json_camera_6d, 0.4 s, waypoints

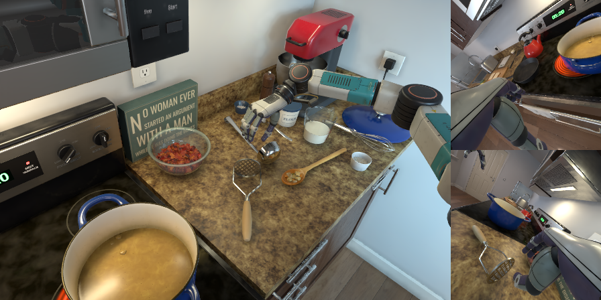R 96 -39 961, -29 88 38, -79 1 -62, 42, tips 15 19 122, 21 76 123, 4 77 123, -12 77 120, -27 79 107. L 0 352 325, -6 77 63, 100 5 4, 93, tips 15 10 122, 21 -103 119, 4 -105 123, -13 -106 119, -28 -102 98. Camera 713, 6 -77 -63
{"right": {"position": [0.096, -0.039, 0.961], "rotation": [0.546, 0.477, -0.689, -0.786, 0.005, -0.618], "gripper": 0.042, "thumb": [0.015, 0.019, 0.122], "index": [0.021, 0.076, 0.123], "middle": [0.004, 0.077, 0.123], "ring": [-0.012, 0.077, 0.120], "little": [-0.027, 0.079, 0.107]}, "left": {"position": [0.000, 0.352, 0.325], "rotation": [0.002, -0.635, 0.772, 0.998, 0.048, 0.037], "gripper": 0.093, "thumb": [0.015, 0.010, 0.122], "index": [0.021, -0.103, 0.119], "middle": [0.004, -0.105, 0.123], "ring": [-0.013, -0.106, 0.119], "little": [-0.028, -0.102, 0.098]}}

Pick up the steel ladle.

{"right": {"position": [0.095, -0.035, 0.967], "rotation": [0.545, 0.477, -0.690, -0.786, 0.005, -0.618], "gripper": 0.042, "thumb": [0.015, 0.020, 0.122], "index": [0.021, 0.076, 0.123], "middle": [0.004, 0.077, 0.123], "ring": [-0.012, 0.076, 0.120], "little": [-0.027, 0.079, 0.107]}, "left": {"position": [0.000, 0.351, 0.326], "rotation": [0.003, -0.635, 0.772, 0.998, 0.049, 0.037], "gripper": 0.093, "thumb": [0.015, 0.010, 0.122], "index": [0.021, -0.103, 0.119], "middle": [0.004, -0.105, 0.123], "ring": [-0.013, -0.106, 0.119], "little": [-0.028, -0.101, 0.098]}}
